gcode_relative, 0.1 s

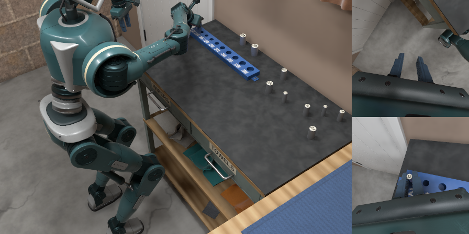R 644 169 846, 64 30 -71, 42 -91 -1, 10. L 350 335 865, 10 0 -100, -86 -51 -8, 30. Base. Camera -279 -1203 1884, 34 62 -71, 84 -54 -6

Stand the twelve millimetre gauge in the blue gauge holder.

T1 G91 G1 X-0.3 Y-0.3 Z-1.2 A0.0 B0.0 C0.0 S0.1
